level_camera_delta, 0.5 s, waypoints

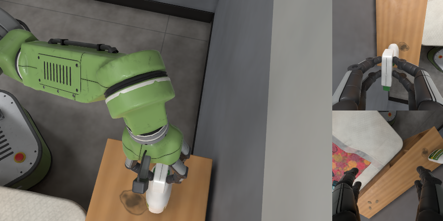R -266 492 -77, 0 100 0, 82 0 57, 126, tips 18 -74 147, 18 74 147, -18 74 147, -18 -74 147. L 35 576 137, 18 97 -16, -96 21 18, 19, tips 18 16 146, 18 -19 146, -18 -17 147, -18 17 147. Camera 853, 7 91 40, 100 -8 0

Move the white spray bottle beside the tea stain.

R501500500500500500500 L489501501500500500485t500485494i500520492m500524490r500475489
